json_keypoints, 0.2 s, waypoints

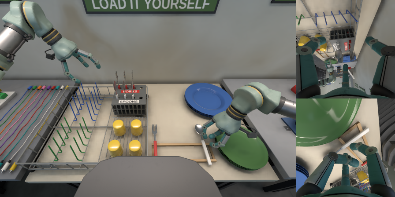R 356 -272 817, -17 28 -95, -41 86 32, 29, tips 0 26 111, 18 11 146, -18 10 146. L 595 277 1010, 8 -42 -90, 90 42 -11, 109, tips 0 63 146, 54 -31 147, -54 -31 146. Base. Head 0 46. Camera 106 0 1330, 69 0 -72, 0 -100 0
{"right": {"points": [376.2, -304.7, 930.0, 365.8, -292.5, 808.6, 346.0, -250.8, 824.4], "thumb": [0.0, 25.7, 111.3], "index": [17.9, 10.6, 146.4], "middle": [-18.2, 9.9, 146.4]}, "left": {"points": [584.7, 327.8, 1118.0, 652.8, 304.1, 1002.4, 536.5, 250.4, 1016.8], "thumb": [0.0, 62.8, 146.5], "index": [53.8, -31.1, 146.8], "middle": [-54.1, -31.3, 146.5]}, "base": [0.0, 0.0, 0.000], "head": [-0.001, 0.798]}

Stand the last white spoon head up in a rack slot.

{"right": {"points": [401.5, -292.0, 934.8, 381.8, -279.8, 814.6, 348.7, -249.3, 833.0], "thumb": [0.0, 25.3, 110.7], "index": [17.8, 9.9, 145.7], "middle": [-18.2, 10.1, 146.1]}, "left": {"points": [584.7, 327.8, 1117.9, 653.0, 304.1, 1002.3, 536.1, 250.2, 1016.9], "thumb": [0.0, 62.7, 146.4], "index": [53.4, -30.7, 146.8], "middle": [-54.4, -31.7, 146.5]}, "base": [0.0, 0.1, 0.000]}
